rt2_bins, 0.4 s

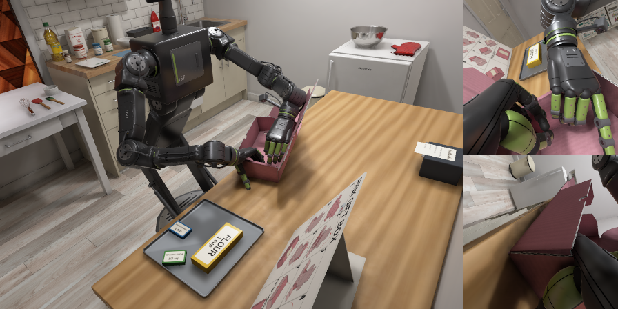R 500 -120 855, 46 30 -84, -32 93 15, 96, tips 16 -31 114, 25 129 111, 5 46 119, -11 45 115, -24 48 104. L 538 -87 920, -11 -20 -97, -25 95 -17, 15, tips 15 -28 124, 20 -38 113, 2 -78 130, -12 -66 122, -26 -68 109. Base. Camera 1024 -828 1519, -56 62 -55, 78 63 -7

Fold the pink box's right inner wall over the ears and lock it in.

0 128 128 128 128 128 128 0 128 127 127 128 129 128 128 128 128 128 128 128 128 128 128 127 128 132 127 125 128 181 128 128 128 129 113 135 130 136 127 128 128 128 127 129 129 128 128 128
